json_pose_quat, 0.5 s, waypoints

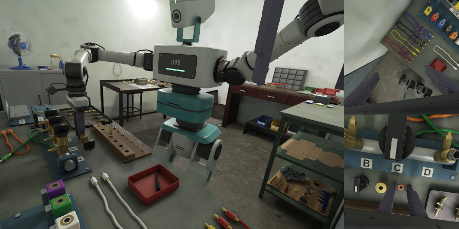R 478 -226 852, 0 0 -100, -22 -98 0, 29. L 463 464 1175, 0 0 -100, 59 -81 0, 128. Base. Camera 811 461 1195, -78 -54 -32, -59 81 8
{"right": {"position": [0.478, -0.226, 0.852], "rotation": [0.002, 0.994, -0.109, 0.001], "gripper": 0.029}, "left": {"position": [0.463, 0.464, 1.175], "rotation": [0.001, -0.951, -0.310, -0.002], "gripper": 0.128}, "base": [0.000, 0.000, 0.000]}

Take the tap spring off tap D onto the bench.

{"right": {"position": [0.481, -0.229, 0.901], "rotation": [0.002, 0.994, -0.108, 0.001], "gripper": 0.030}, "left": {"position": [0.464, 0.464, 1.175]}}
